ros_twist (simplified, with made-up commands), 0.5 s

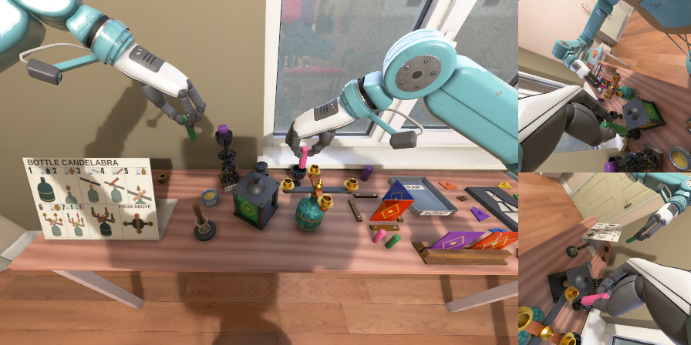R 527 -107 313, 36 -5 -93, 14 99 0, 9, tips 15 35 124, 21 58 126, 4 59 125. L 542 154 384, 34 -6 -94, 15 99 -1, 9, tips 14 -32 124, 20 -55 126, 3 -57 125. Base. Head 0 42. Camera 195 0 547, 74 0 -67, 0 -100 0

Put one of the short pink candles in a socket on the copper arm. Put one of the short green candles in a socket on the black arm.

right_twist: {linear: {x: 0.110, y: -0.100, z: -0.032}, angular: {x: 0.06, y: 0.11, z: 0.00}}
right_gripper: {position: 0.000}
right_thumb: {thumb_x: 0.000, thumb_y: 0.000, thumb_z: 0.000}
right_index: {index_x: 0.000, index_y: 0.000, index_z: 0.000}
right_middle: {middle_x: 0.000, middle_y: 0.000, middle_z: 0.000}
left_twist: {linear: {x: 0.000, y: 0.000, z: 0.000}, angular: {x: 0.00, y: 0.00, z: 0.00}}
left_gripper: {position: 0.000}
left_thumb: {thumb_x: 0.000, thumb_y: 0.000, thumb_z: 0.000}
left_index: {index_x: 0.000, index_y: 0.000, index_z: 0.000}
left_middle: {middle_x: 0.000, middle_y: 0.000, middle_z: 0.000}
cmd_vel: {linear: {x: 0.000, y: 0.000}, angular: {z: 0.000}}
head: {pan: 0.00, tilt: 0.00}
